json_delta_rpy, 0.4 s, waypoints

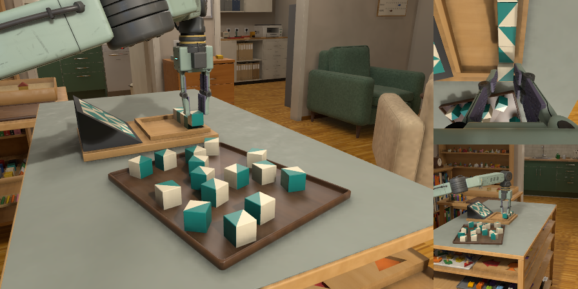R 765 247 83, 0 0 -100, 100 0 0, 31. Base. Camera 472 -538 272, 38 86 -33, 91 -41 -2

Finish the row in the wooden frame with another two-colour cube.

{"arm": {"position": {"x": 1.5, "y": 2.1, "z": -11.2}, "rotation": {"roll": 0.0, "pitch": -0.1, "yaw": 0.0}, "grip": 0.23}, "base": {"forward": -0.1, "left": -0.1, "turn_left": 0.0}}
